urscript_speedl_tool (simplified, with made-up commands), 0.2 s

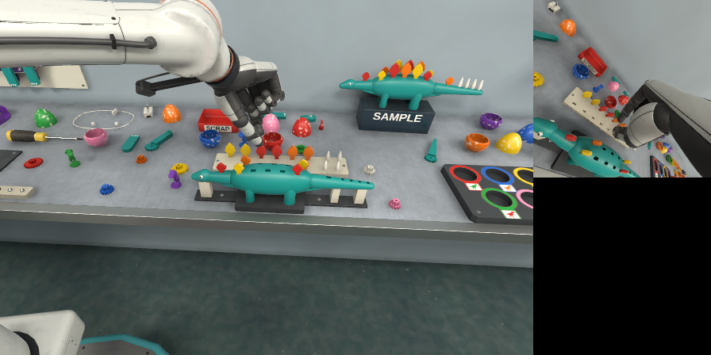R -17 354 563, 35 94 4, 12 -8 99, 2, tips 21 50 177, 22 83 178, 9 61 105, -14 55 92, -31 57 83. Base. Camera 491, 0 65 76, 100 -1 0

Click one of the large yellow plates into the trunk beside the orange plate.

speedl(in_tool([0.173, 0.134, 0.009, 0.02, 0.00, 0.01]), a=5)
rq_move(253)
set_thumb([0.000, 0.000, 0.000])
set_index([0.000, 0.000, 0.000])
set_middle([0.000, 0.000, 0.000])
set_ring([0.000, 0.005, 0.009])
set_little([-0.003, -0.003, 0.006])
set_base([0.000, 0.000, 0.00])
